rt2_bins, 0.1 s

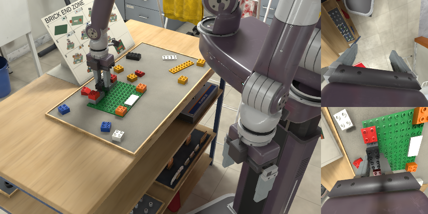R 356 -486 64, 0 1 -100, -58 82 1, 30. L 317 265 259, 0 0 -100, 0 100 0, 94. Base. Camera 713 592 832, -39 -68 -62, -87 49 1

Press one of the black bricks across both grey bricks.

0 128 128 128 128 128 128 198 128 128 128 128 128 128 0 128 128 128
